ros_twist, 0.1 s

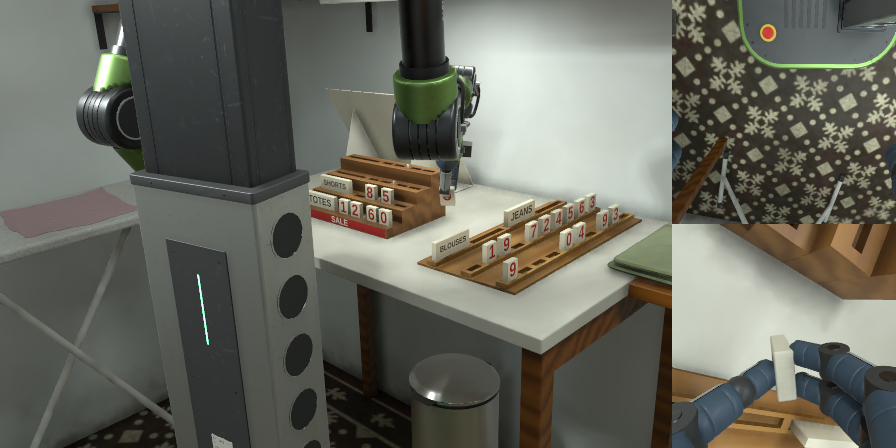R 497 -47 975, 40 25 -88, 84 28 46, 5, tips 0 -12 144, 12 11 146, -12 11 146. L 92 221 773, 2 0 -100, -100 9 -3, 126, tips 0 75 145, 12 -74 147, -12 -74 147. Base. Camera -772 -704 1398, 75 57 -33, 59 -81 -7

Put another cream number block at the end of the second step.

right_twist: {linear: {x: 0.020, y: 0.159, z: 0.016}, angular: {x: 0.09, y: 0.17, z: -0.66}}
right_gripper: {position: 0.000}
right_thumb: {thumb_x: 0.000, thumb_y: 0.000, thumb_z: 0.000}
right_index: {index_x: 0.000, index_y: 0.000, index_z: 0.000}
right_middle: {middle_x: 0.000, middle_y: 0.000, middle_z: 0.000}
left_twist: {linear: {x: 0.000, y: 0.003, z: -0.001}, angular: {x: 0.00, y: 0.00, z: 0.00}}
left_gripper: {position: 0.126}
left_thumb: {thumb_x: 0.000, thumb_y: 0.000, thumb_z: 0.000}
left_index: {index_x: 0.000, index_y: 0.000, index_z: 0.000}
left_middle: {middle_x: 0.000, middle_y: 0.000, middle_z: 0.000}
cmd_vel: {linear: {x: 0.000, y: 0.000}, angular: {z: 0.00}}
